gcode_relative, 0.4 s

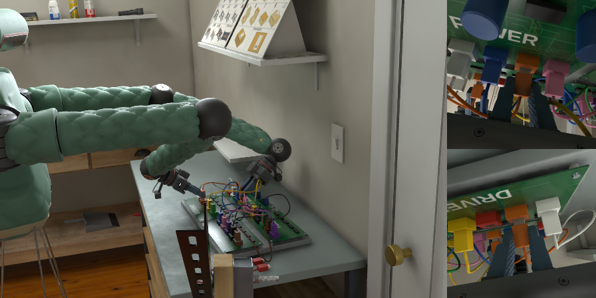R 689 149 73, 80 -1 -59, 0 100 -1, 19. L 825 71 74, -72 0 -69, 0 -100 0, 19. Base. Camera 262 -1561 745, 28 92 -28, 95 -31 -5

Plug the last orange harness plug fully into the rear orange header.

T1 G91 G1 X-0.9 Y-1.0 Z-14.5 A0.1 B0.0 C0.2 S0.0
T2 G91 G1 X-0.8 Y-0.5 Z-14.6 A0.0 B0.0 C0.0 S0.1
